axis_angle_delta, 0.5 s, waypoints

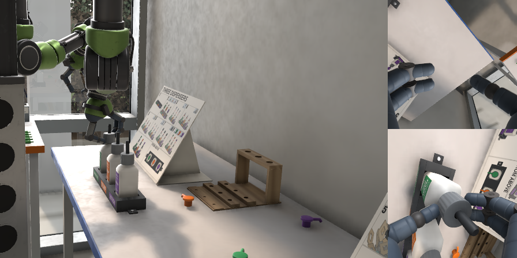R 311 104 129, 39 2 -92, 92 5 39, 30, tips 0 -24 128, 12 24 130, -12 23 130. L 367 386 241, 0 0 -100, -34 94 0, 45, tips 0 32 130, 12 -31 131, -12 -31 131. Base. Camera -479 -1051 464, 69 69 -20, 71 -70 5

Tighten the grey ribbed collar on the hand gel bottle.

right position: -0.2 -0.4 -0.1; rotation: 0.00 0.00 -1.00 70.6; gripper: 1.5; thumb: 0.0 1.0 -0.4; index: 0.0 -0.9 -0.3; middle: 0.0 -0.9 -0.4
left position: 0.0 0.0 0.0; gripper: 4.5; thumb: 0.0 0.0 0.0; index: 0.0 0.0 -0.1; middle: 0.0 0.0 -0.1
base: 0.0 0.0 0.0
